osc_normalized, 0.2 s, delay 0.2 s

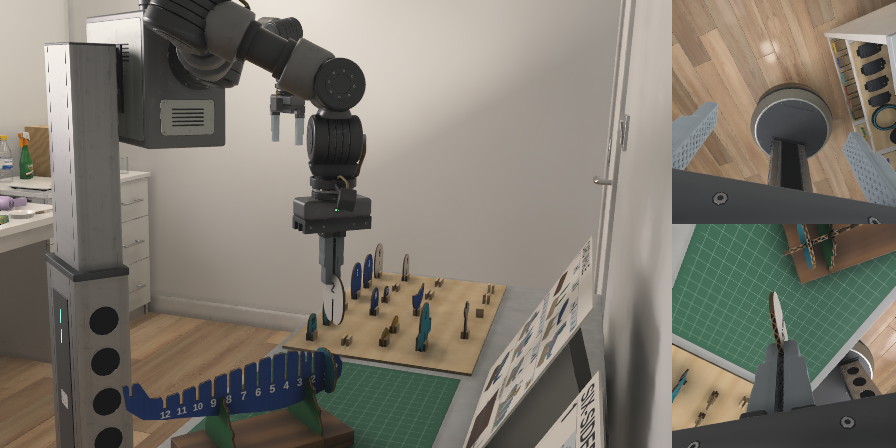R 39 -694 212, 0 0 -100, -99 15 0, 3. L 500 168 333, 0 0 -100, 0 -100 0, 110. Base. Camera -604 -1583 515, 58 79 -20, 81 -59 3

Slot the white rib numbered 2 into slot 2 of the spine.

[-0.169, -0.123, -0.003, -0.001, -0.001, 0.068, 1.00, 0.000, 0.000, 0.000, 0.000, 0.000, 0.000, -1.00, 0.000, 0.000, 0.000]
